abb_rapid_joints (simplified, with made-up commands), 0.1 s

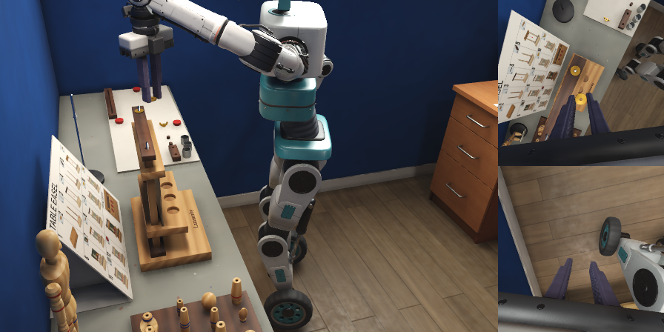R joints -40 26 -16 76 -163 31 14, 20 -341 467, 0 0 -100, 0 100 0, 36. L joints 150 63 -128 77 -70 113 150, 410 485 1211, 0 0 -100, -63 -78 1, 23. Torso joints 396. Base. Camera 127 1608 1728, 2 -84 -54, -100 -4 3
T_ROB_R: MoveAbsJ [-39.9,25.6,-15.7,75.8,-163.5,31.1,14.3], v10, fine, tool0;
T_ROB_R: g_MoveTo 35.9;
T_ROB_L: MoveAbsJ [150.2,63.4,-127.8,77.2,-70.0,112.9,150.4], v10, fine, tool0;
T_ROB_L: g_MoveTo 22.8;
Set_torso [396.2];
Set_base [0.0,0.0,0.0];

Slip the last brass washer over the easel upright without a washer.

T_ROB_R: MoveAbsJ [-39.8,25.6,-15.7,75.6,-163.5,31.1,14.3], v10, fine, tool0;
T_ROB_L: MoveAbsJ [150.1,64.1,-129.6,68.6,-74.3,114.1,144.3], v400, fine, tool0;
T_ROB_L: g_MoveTo 0.3;
